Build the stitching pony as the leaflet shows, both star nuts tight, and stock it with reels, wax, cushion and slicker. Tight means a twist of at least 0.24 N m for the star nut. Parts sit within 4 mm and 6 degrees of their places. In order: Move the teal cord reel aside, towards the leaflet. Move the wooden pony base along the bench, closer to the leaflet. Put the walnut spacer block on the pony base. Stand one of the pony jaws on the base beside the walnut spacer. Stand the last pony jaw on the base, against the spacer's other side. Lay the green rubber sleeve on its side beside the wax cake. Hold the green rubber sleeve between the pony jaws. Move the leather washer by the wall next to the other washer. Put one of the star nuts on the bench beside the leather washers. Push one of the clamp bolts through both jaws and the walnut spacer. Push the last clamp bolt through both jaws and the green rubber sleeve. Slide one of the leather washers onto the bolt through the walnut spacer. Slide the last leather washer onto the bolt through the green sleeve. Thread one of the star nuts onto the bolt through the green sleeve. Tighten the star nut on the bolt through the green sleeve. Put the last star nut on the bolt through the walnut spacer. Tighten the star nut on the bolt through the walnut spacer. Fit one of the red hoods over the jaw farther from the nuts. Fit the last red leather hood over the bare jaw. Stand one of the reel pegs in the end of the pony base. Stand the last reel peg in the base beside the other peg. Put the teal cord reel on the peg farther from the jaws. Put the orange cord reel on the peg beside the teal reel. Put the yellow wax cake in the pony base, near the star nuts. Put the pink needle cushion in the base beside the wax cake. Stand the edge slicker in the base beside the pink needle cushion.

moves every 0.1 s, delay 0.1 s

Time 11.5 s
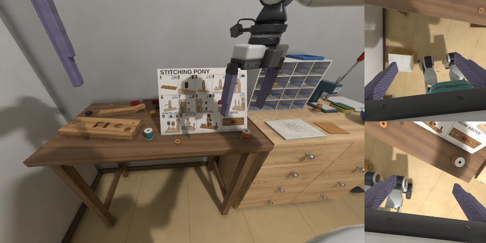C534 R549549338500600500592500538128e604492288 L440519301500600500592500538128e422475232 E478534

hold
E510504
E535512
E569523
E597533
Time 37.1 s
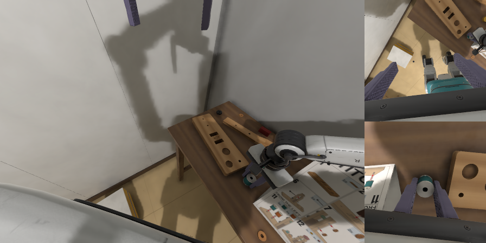C546 R571638296500600500469500595035e623532257 L496514326500600500597500474128e439471283 E515547

hold
R500500500500500500533
hold
hold
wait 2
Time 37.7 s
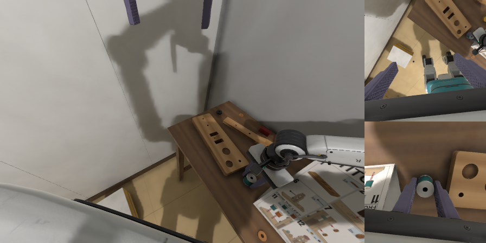C546 R571637296500600500469500595050e623532256 L496514326500600500597500474128e439471283 E515547

hold
R500499500
R500494500
R499486501500499500500
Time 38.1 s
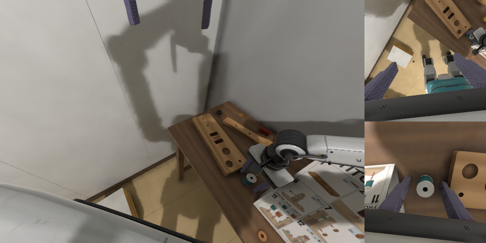C546 R571637295500600500469500595068e623532256 L496514326500600500597500474128e439471283 E515547

R498475504500496500500
R495468510500491500500
R490476522500480500500
R484488533499470500500
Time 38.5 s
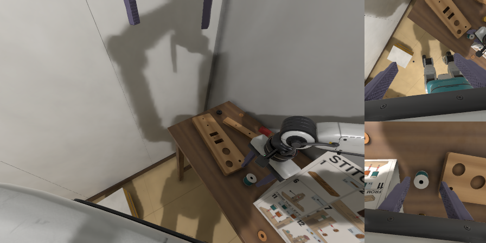C546 R570626299500600500458500591068e623528255 L496514326500600500597500474128e439471283 E515547

R481495538499466500500e476499530
R481497538500465500500e475500528
R482497538501465501500e475503525
R482498538501465501500
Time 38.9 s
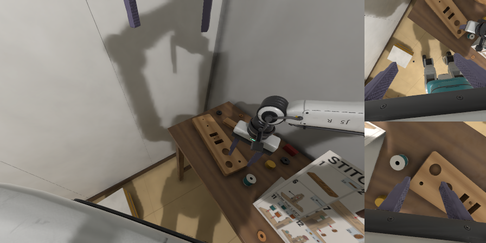C546 R561624315500600499419501558068e613528267 L496515326500600500597500474128e439471283 E515547

R482497539501465500500
R481497538500465500500
R481497539501465501500
R482499538501465501500
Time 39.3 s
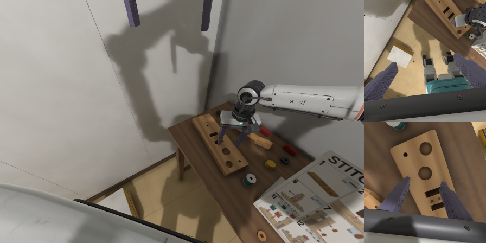C546 R553623332500600498400500508068e601531277 L496515326500600500597500474128e439471283 E515547

R484504534501468500500
R486510529501473500500
R492513517501484500500
R499512506
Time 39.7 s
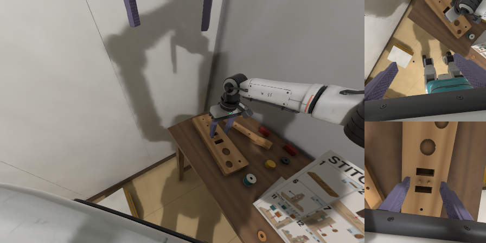C546 R546625346500600498406499465068e586538285 L496515326500600500597500474128e439471283 E515547

R502507501
hold
hold
R500500501
hold
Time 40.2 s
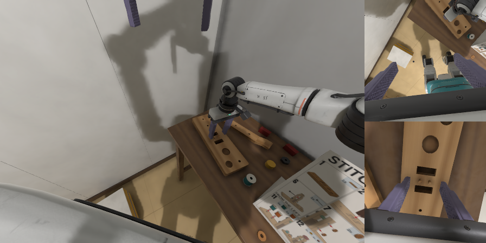C546 R546628347500600499407500463068e584540286 L496515326500600500597500474128e439472283 E515547

R500500500500500500540
R500500500500500500540
R500500500500500500540
R500500500500500500540
R500500500500500500539
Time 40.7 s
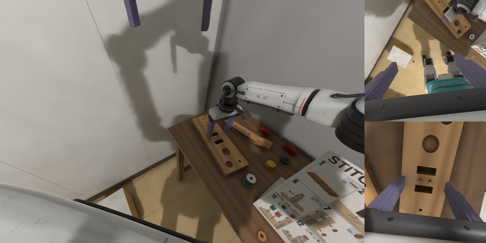C546 R546628347500600499407500463100e584540286 L496515326500600500597500474128e439472283 E515547

hold
hold
hold
hold
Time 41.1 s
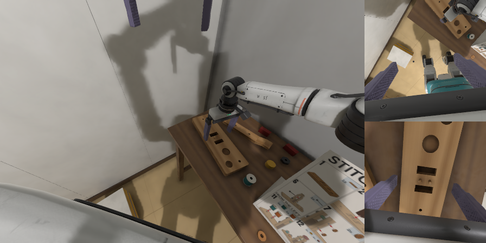C546 R546628347500600499407500463128e584540286 L496515326500600500597500474128e439472283 E515547

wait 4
R500503500
R500507500
R500512500501500500500
R500517500
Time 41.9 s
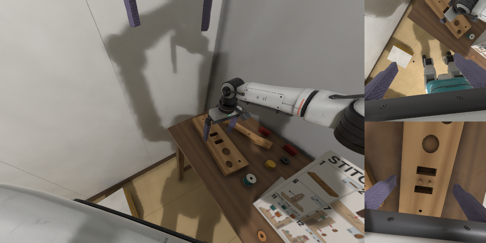C546 R546629347500600499407500463128e584541286 L496515326500600500597500474128e439472283 E515547

R500520500
R500520500
R500515500
R500510500
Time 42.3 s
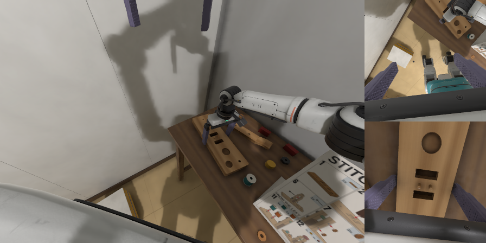C546 R546637347500600500407500464128e583546286 L496515326500600500597500474128e439472283 E515547

hold
R500501500
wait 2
R500500500500500500460
R500500500500500500460
R500500500500500500460
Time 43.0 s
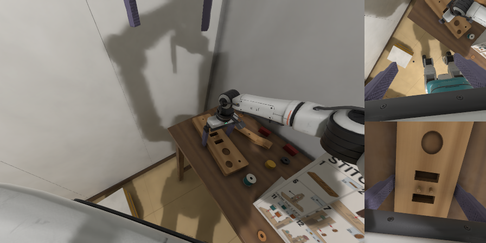C546 R546640347500600500407500463128e582547286 L496515326500600500597500474128e439472283 E515547

hold
R500500500500500500490
R500500500500500500490
R499497500500500500490
R499491500
R499478497500499500500
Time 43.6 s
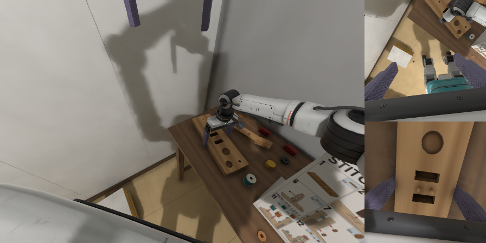C546 R546640347500600500407500464120e582547286 L496515326500600500597500474128e439471283 E515547

R500462492500497500500
R495459479500494500500
R487466461500492500500
R479482449499492500500e519478491
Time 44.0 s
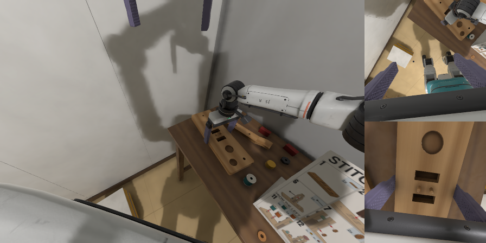C546 R545628342500600500409500459120e588539284 L496515326500600500597500474128e439471283 E515547

R475499446499493500500e511487494
R475515451498495500500e502500499
R478527460498497500500e497510502
R485528473e494515504
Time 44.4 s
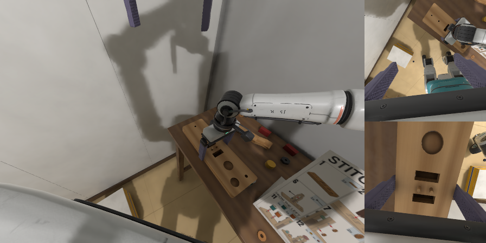C546 R535627320500600501414501450120e594533281 L496515326500600500597500474128e439472283 E515547

R492520487500499501500e495512503
R497510497e499505500
Re499501501
R500497500
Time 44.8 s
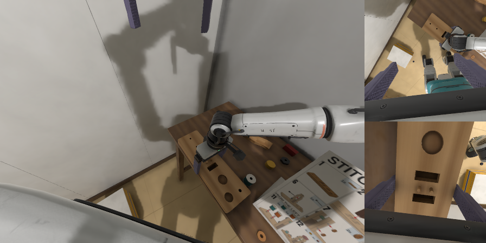C546 R531638313500600500414500448120e592538282 L496515326500600500597500474128e439472283 E515547

hold
hold
R500501500
R500503500
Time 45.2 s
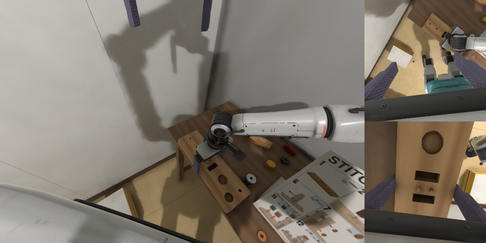C546 R531637313500600500414500448120e593538282 L496515326500600500597500474128e439471283 E515547

R500504500
R500504500500500499500
hold
hold
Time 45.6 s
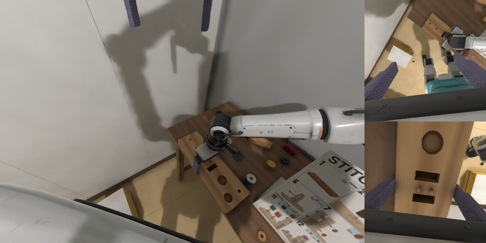C546 R531640313500600500414500448120e592540283 L496515326500600500597500474128e439471283 E515547

R500501499500500500510
hold
hold
hold
R500500500
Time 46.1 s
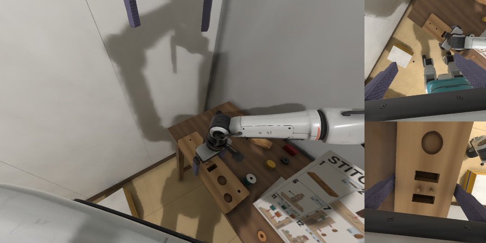C546 R531640313500600500414500448128e592540283 L496515326500600500597500474128e439471283 E515547

hold
R500499500
R500493500
R500483500
R502470502
R506460506499501499500
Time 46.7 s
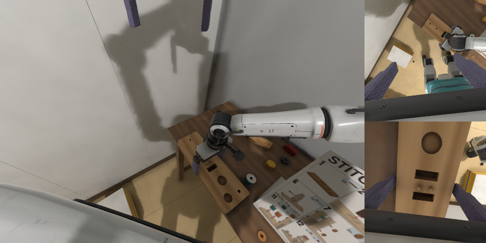C546 R531637313500600500414500448128e592538282 L496515326500600500597500474128e439472283 E515547

R518459517496501498500
R532463529494502497500
R542468533493503497500
R547471530492502496500
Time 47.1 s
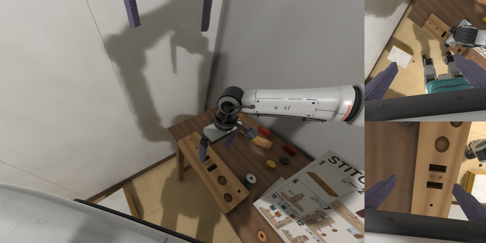C546 R539619320503600495413500450128e595530281 L496515326500600500597500474128e439472283 E515547

R553474519494502496500
R559479506496502497500
R563486492497501498500
R562491483e535491473
